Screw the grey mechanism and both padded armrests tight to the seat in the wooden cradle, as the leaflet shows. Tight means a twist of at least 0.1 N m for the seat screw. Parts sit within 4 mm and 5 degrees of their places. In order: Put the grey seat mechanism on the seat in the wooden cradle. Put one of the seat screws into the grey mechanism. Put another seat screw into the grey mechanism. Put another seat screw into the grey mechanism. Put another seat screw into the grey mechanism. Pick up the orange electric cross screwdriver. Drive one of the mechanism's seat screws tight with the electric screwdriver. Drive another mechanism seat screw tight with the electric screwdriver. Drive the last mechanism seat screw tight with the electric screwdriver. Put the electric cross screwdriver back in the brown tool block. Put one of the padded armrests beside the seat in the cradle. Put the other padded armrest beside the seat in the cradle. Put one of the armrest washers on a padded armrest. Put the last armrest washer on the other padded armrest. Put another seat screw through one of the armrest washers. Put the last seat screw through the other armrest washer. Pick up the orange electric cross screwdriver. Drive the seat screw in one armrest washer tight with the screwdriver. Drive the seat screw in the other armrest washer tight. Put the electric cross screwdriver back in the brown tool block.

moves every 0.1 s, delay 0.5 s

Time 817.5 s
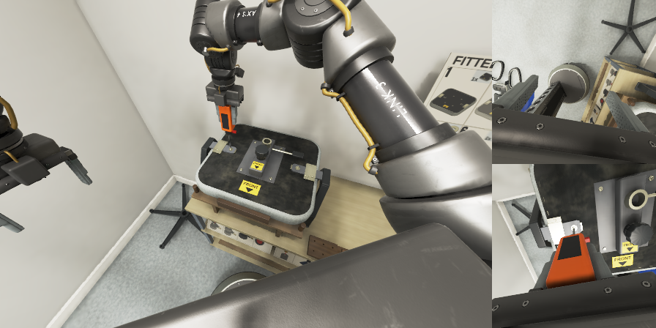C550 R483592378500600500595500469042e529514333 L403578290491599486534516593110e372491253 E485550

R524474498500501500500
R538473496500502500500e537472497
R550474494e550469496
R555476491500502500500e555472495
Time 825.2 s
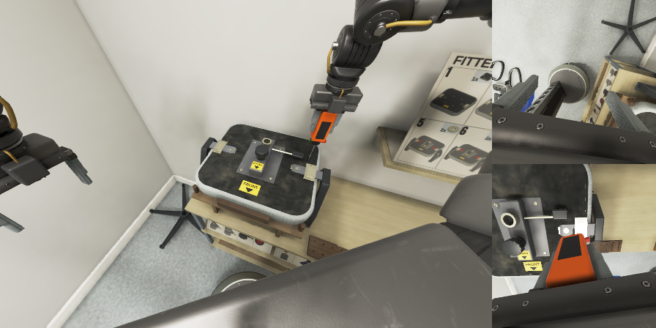C550 R559582353500600499599499484042e608502319 L403578290491599486534516593110e371491253 E485550

B500500498
B500500489
B500500477
R501499500 L501500500 B500500464
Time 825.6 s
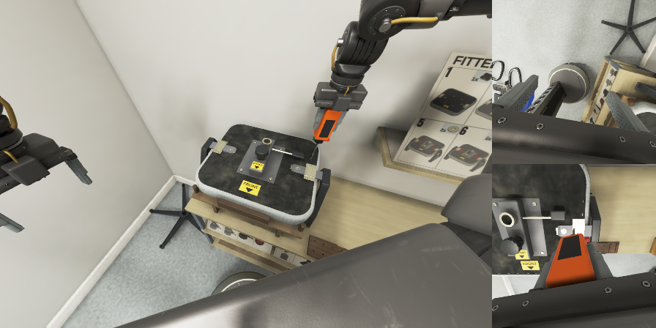C550 R561581354501600499599499486042e609502318 L403578290491599486534516593110e372491253 E485550

B500500453
R503499499 L502499501 B500500442
B500500434
L501500500 B500500427
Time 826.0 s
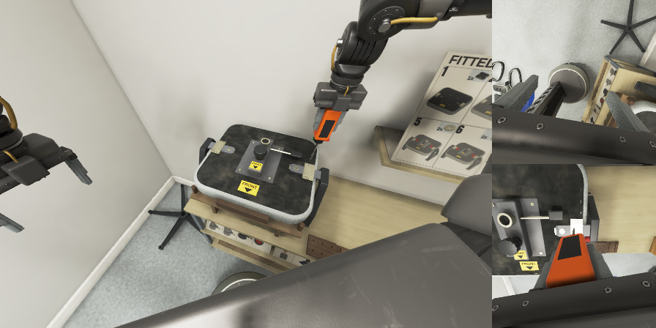C550 R560581354501600499599499486042e608502319 L403578290491599486534516593110e372491251 E485550

R501499499 B500500423
B500500420
B500500419
B500500419
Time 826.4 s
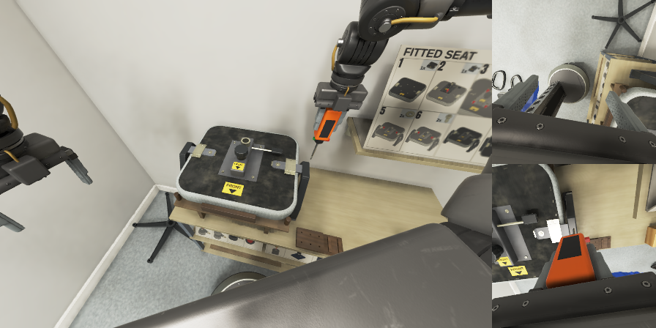C550 R561581353501600499599499486042e607502320 L403578290491599486534516593110e371491249 E485550

B500500424
B500500429
B500500438
R498498499 B500500445
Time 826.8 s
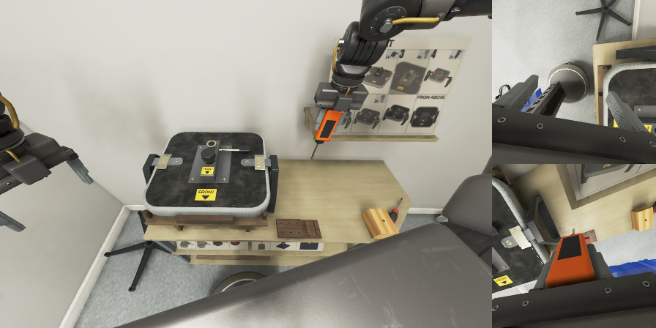C550 R561581353501600499599499486042e607502321 L403578290491599486534516593110e371491249 E485550

B500500456
L499500499 B500500468
R498499500 B500500480
L498500498 B500500492
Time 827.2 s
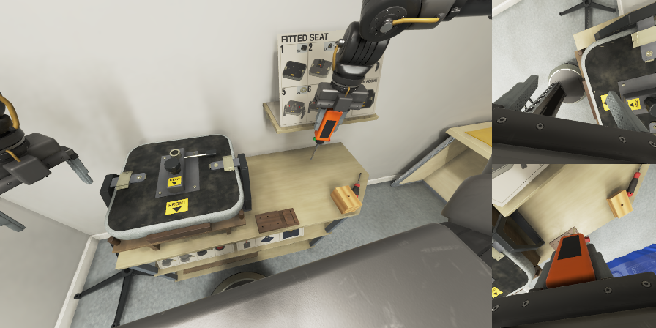C550 R561581353500600499599499486042e607502320 L403578290491599486534517593110e371491250 E485550

R497498500
hold
hold
hold
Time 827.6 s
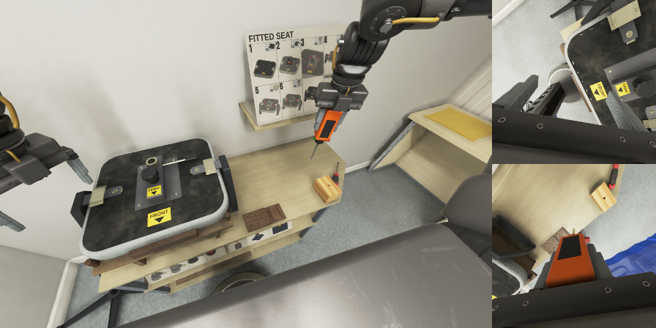C550 R561581353500600499599499486042e608502318 L403578290491599486534517593110e371491252 E485550

hold
R508507501500498500500
R515516502500495500500
R526528504500491500500
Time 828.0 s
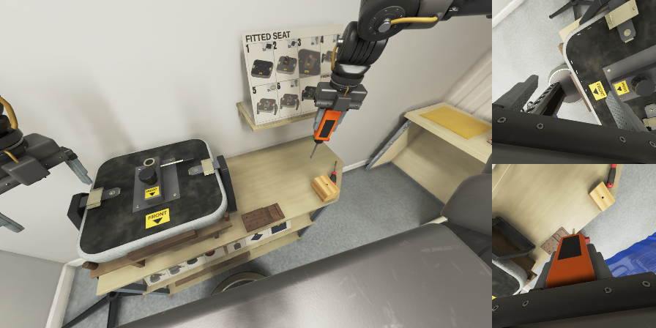C550 R561581354501600499599499486042e609502318 L403578290491599486534516593110e372491253 E485550

R534536506500488500500
R540542507501487500500
R542544507501486500500
R541544507501486500500e524528494
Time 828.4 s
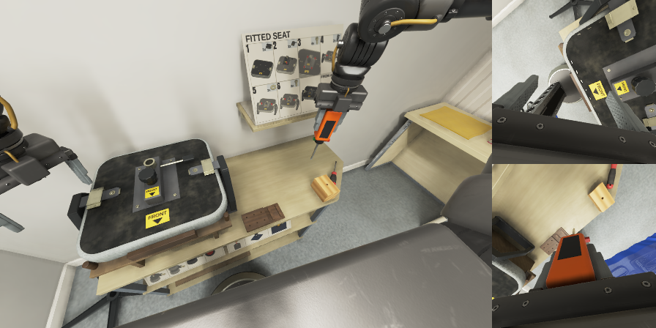C550 R562583354501600499599499487042e610502318 L403578290491599486534516593110e372491253 E485550

R540544507500486500500e522531495
R539544507500485500500e522536495
R537544507500484500500e520537495
R531540506501485500500e516532495
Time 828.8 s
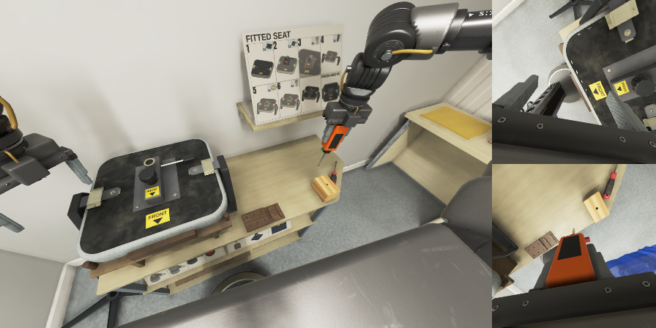C550 R575598356501600499600499503042e618512318 L403578290491599486534516593110e371491253 E485550

R524535504501488500500e511528497
R515526502501492500500e508523498
R507518501
R501509501501498500500
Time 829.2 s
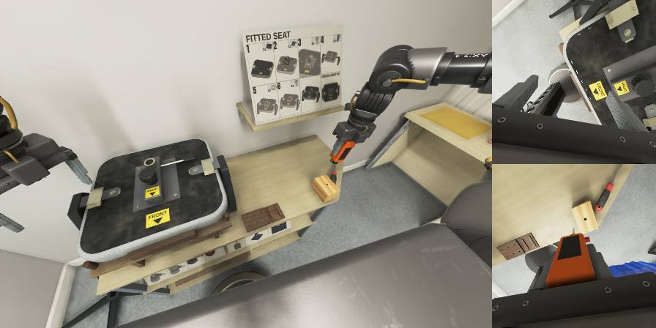C550 R591615359500600499597500523042e627525316 L403578290491599486534516593110e372491253 E485550

R500503500
R500499500500500500500
hold
hold
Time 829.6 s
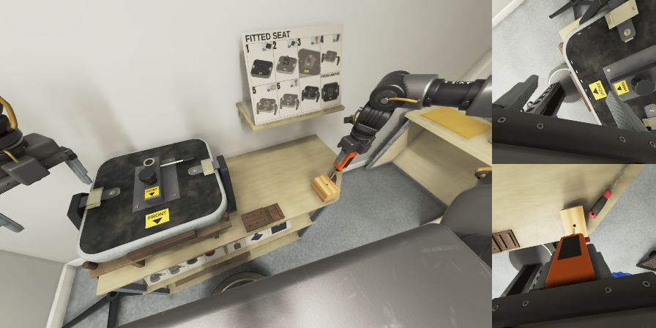C550 R599629361500600500593500537042e631536315 L403578290491599486534516593110e371491253 E485550

R500502499
R500506499
R500510499
R500511500
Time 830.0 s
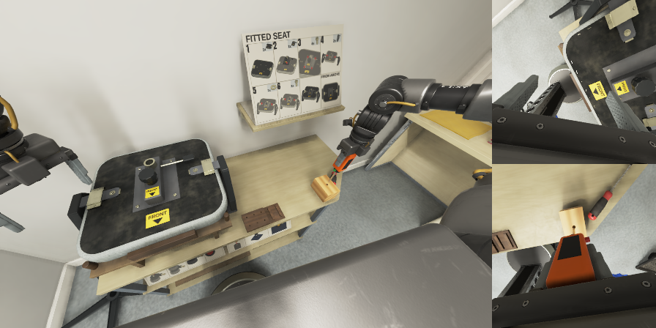C550 R600631361500600500593500538042e632538315 L403578290491599486534516593110e372491253 E485550

R500511499e501510501
R500512499e501512501
R500514500
R500517500
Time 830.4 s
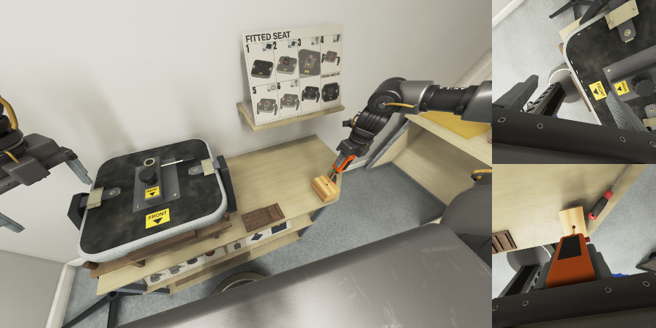C550 R600633361500600500593500538042e632539315 L403578290491599486534516593110e372491253 E485550

R499521500e499516503
R499523499
R500522499
R500517499
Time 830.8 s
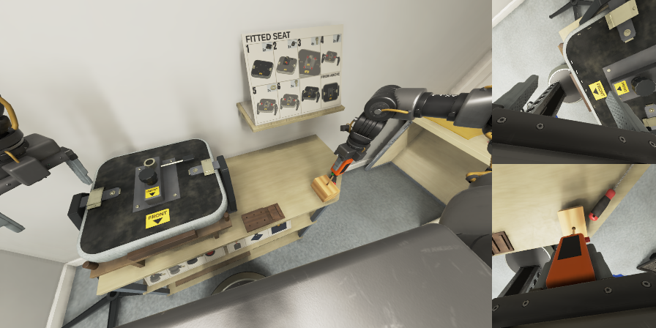C550 R600638361500600500593500538042e632542316 L403579290491599486534516593110e371491253 E485550

R500512500
R500508500
R500504499
hold
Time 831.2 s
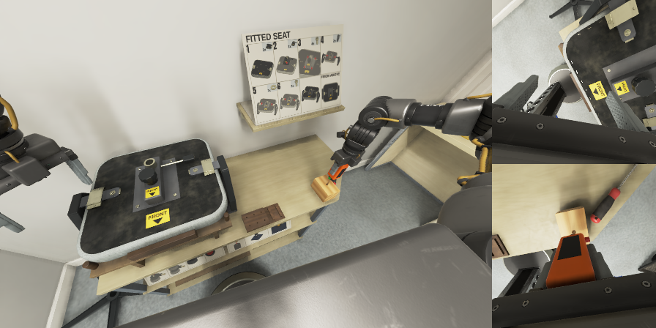C550 R600647361500600500593500538042e631548317 L403579290491599486534516593110e372491253 E485550

hold
hold
hold
hold
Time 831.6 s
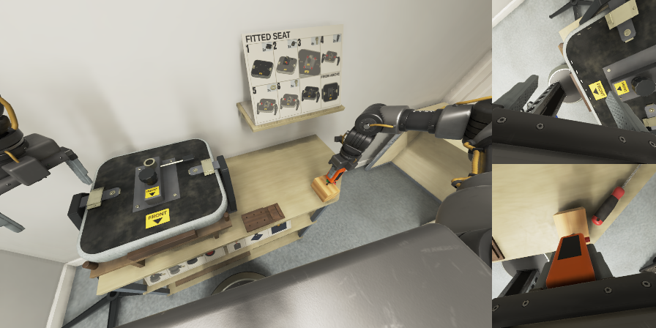C550 R600652361500600500593500538042e630550318 L403578290491599486534516593110e371491253 E485550

hold
hold
R500500499499500500523
hold
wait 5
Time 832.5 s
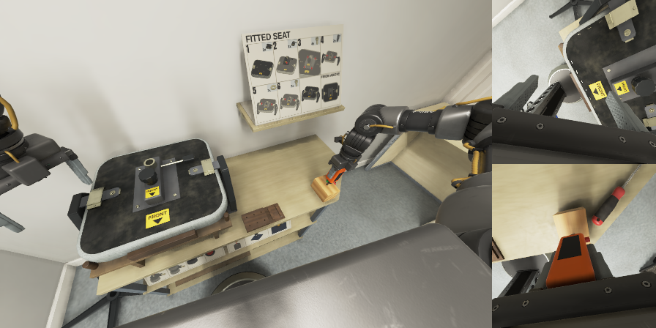C550 R600652361500600500593500538042e630551318 L403579290491599486534516593110e372491253 E485550

hold
R500491500
R500480500
R500467500
R500459499
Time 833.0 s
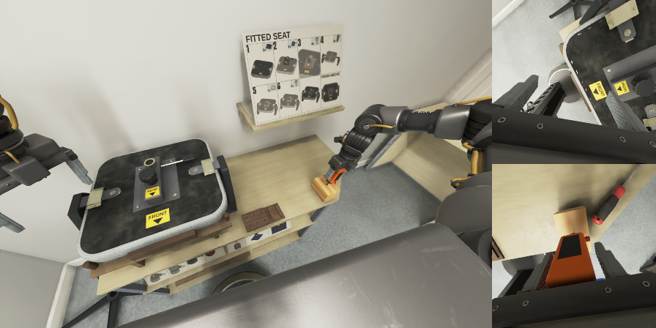C550 R600652361500600500593500538065e630551319 L403579290491599486534516593110e372491253 E485550

R499454498
R497453496e506481491
R493458490e504482492
R489464484e504482492
R487472480e504484492
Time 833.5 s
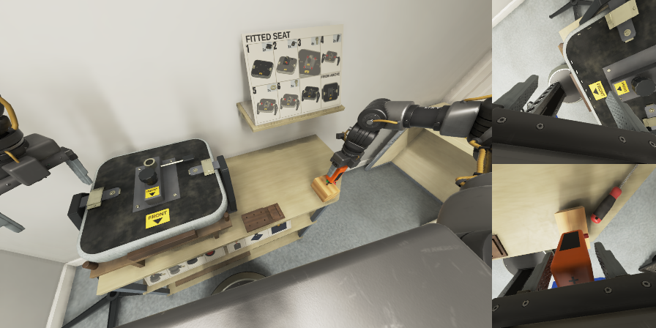C550 R600645361500600500593500538065e632548317 L403579290491599486534516593110e372491253 E485550

R487478481e504487493
R490485484e502490495
R492489488e500490497
R495494494e501494498
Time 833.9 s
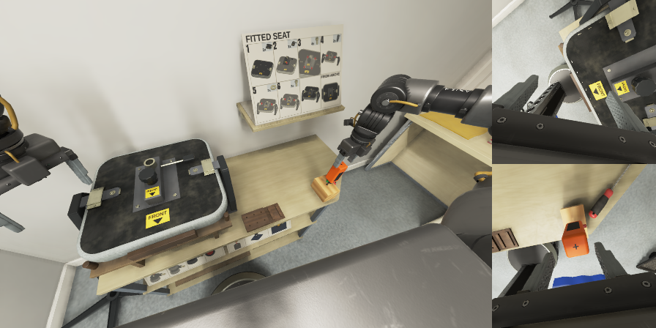C550 R599628359500600500593500538065e634541313 L403578290491599486534516593110e372491253 E485550

hold
hold
R500500500500500500500
R500500500
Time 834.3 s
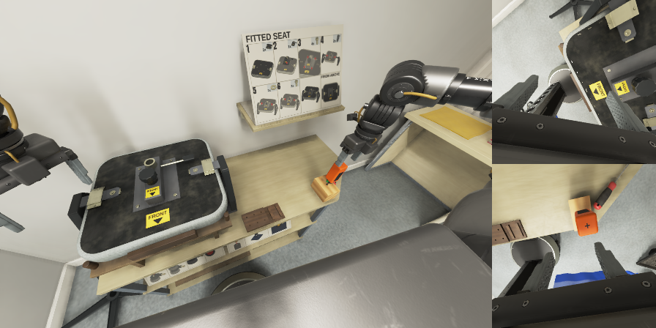C550 R594618352500600500593500538065e636536311 L403578290491599486534516593110e372491253 E485550

hold
hold
hold
hold
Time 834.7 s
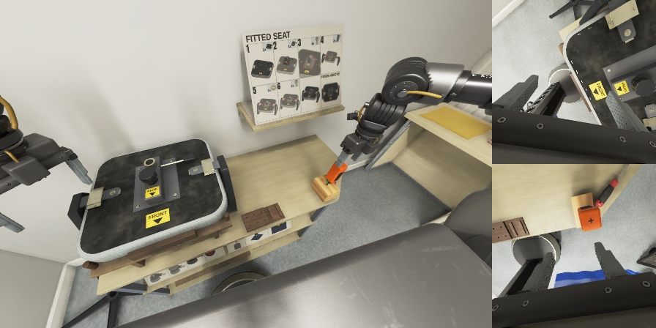C550 R593617350500600500593500538065e636535310 L403578290491599486534516593110e372491253 E485550

hold
hold
hold
hold
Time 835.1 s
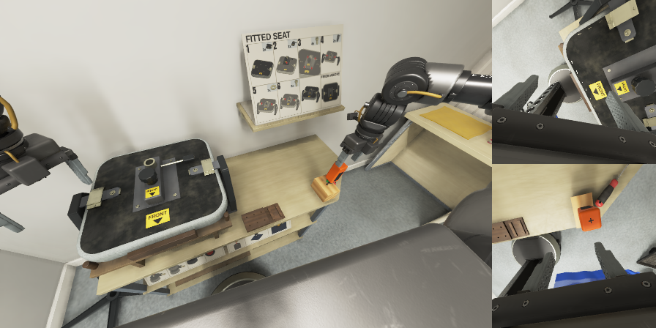C550 R593617350500600500593500538065e635535310 L403578290491599486534516593110e372491253 E485550

hold
hold
hold
hold
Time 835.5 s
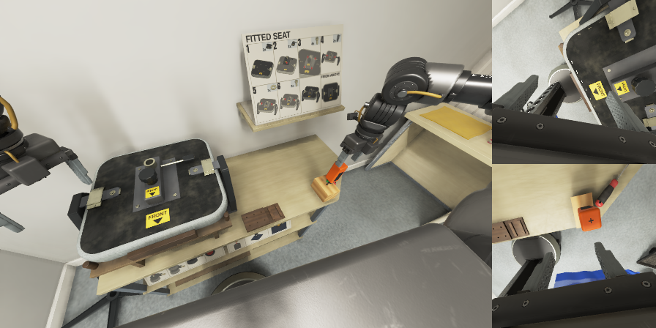C550 R593617350500600500593500538065e635535310 L403578290491599486534516593110e372491253 E485550

done
